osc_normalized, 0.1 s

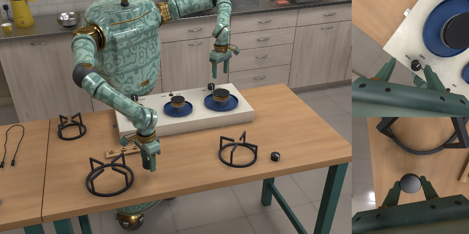R 571 -402 51, -1 0 -100, -97 24 1, 48. L 441 241 151, 0 0 -100, -11 -99 0, 70. Base. Camera 1394 -1134 947, -57 62 -53, 75 66 -4

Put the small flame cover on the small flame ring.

[0.002, -0.003, 0.136, 0.000, 0.000, 0.000, 0.31, 0.000, 0.000, 0.000, 0.000, 0.000, 0.000, -0.26, 0.000, 0.000, 0.000]
